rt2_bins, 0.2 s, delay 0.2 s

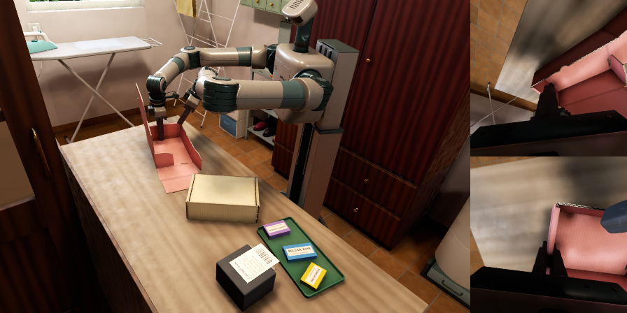R 665 -53 15, 0 0 -100, -16 99 0, 9. L 572 -7 117, 43 -25 -87, 36 93 -10, 0. Base. Camera 634 1255 767, -21 -81 -55, -98 21 6

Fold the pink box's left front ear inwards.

0 136 124 127 128 128 128 245 109 162 127 123 157 155 254 128 128 128
